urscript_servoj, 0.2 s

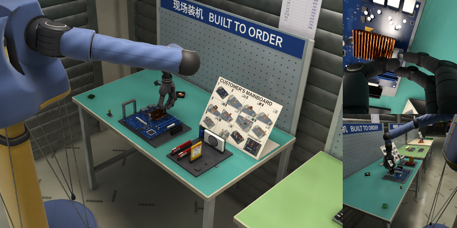R joints 76 50 -98 104 -73 -13 138, 689 -307 57, 0 1 -100, 100 8 0, 0, tips 0 -11 159, 15 15 162, -15 0 156. Torso joints 852. Base. Camera -777 -1670 1309, 62 56 -54, 67 -74 1
servoj([1.3209, 0.8659, -1.7173, 1.8091, -1.2706, -0.2340, 2.4074])
rq_move(255)
set_thumb([0.000, -0.011, 0.159])
set_index([0.015, 0.015, 0.162])
set_middle([-0.015, 0.000, 0.156])
set_torso([0.852])
set_base([0.000, 0.000, 0.0000])

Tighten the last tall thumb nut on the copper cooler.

servoj([1.3230, 0.8580, -1.7231, 1.8063, -1.2689, -0.2408, 2.3431])
set_thumb([0.000, -0.013, 0.159])
set_index([0.015, 0.016, 0.162])
set_middle([-0.015, 0.001, 0.156])
set_base([0.000, 0.000, 0.0004])
